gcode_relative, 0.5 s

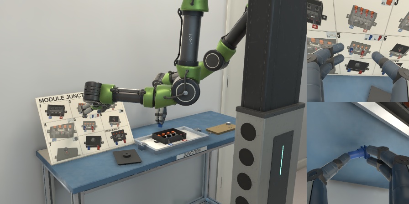R 597 -63 908, -11 18 -98, -52 83 21, 29, tips 0 -23 144, 12 23 146, -12 23 146. L 501 402 1060, 82 -3 -58, -3 -100 0, 50, tips 0 34 146, 12 -33 146, -12 -33 147. Base. Camera -725 977 1434, 78 -58 -24, -60 -80 0

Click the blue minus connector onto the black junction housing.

T1 G91 G1 X-15.1 Y7.7 Z12.0 A0.6 B0.3 C-9.5 S13.6
T2 G91 G1 X0.0 Y0.0 Z0.0 A0.0 B0.0 C0.0 S50.0
